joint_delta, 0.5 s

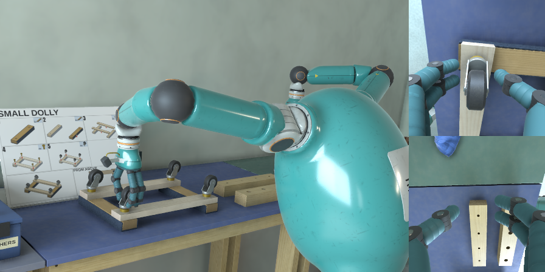R joints 84 117 -53 128 -69 84 47, 351 -383 194, 0 0 -100, -98 18 0, 45, tips 0 -31 145, 12 31 147, -12 31 146. L joints 71 104 -58 115 -81 73 23, 411 417 81, -1 -2 -100, 99 -15 -1, 44, tips 0 31 145, 12 -30 146, -12 -30 146. Torso joints 407. Base. Camera -546 1329 535, 60 -78 -19, -78 -62 9

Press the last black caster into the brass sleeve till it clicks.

R500500500500500500500501t500500500i500500500m500500500 L524512525501520543501501t500501501i500500500m500499500 B500500500
